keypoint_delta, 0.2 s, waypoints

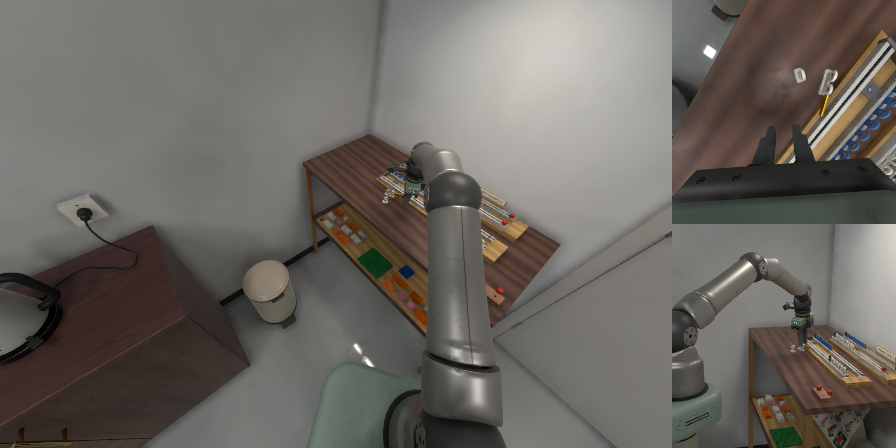R 279 653 699, 0 99 13, 19 -13 97, 22. Base. Camera 1544, 0 75 66, 100 0 0

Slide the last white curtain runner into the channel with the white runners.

R460505531505500504496499505 B500500500
